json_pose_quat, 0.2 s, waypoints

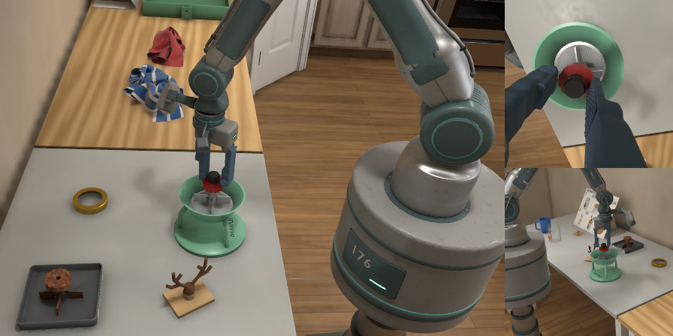R 300 -384 176, -1 0 -100, 45 -89 0, 41. Base. Camera 870 352 920, -55 -57 -61, -77 63 10
{"arm": {"position": [0.300, -0.384, 0.176], "rotation": [0.000, -0.973, -0.229, 0.003], "gripper": 0.041}, "base": [0.000, 0.000, 0.000]}

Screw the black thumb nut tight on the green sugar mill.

{"arm": {"position": [0.307, -0.377, 0.176], "rotation": [-0.002, -0.875, -0.485, -0.002]}}
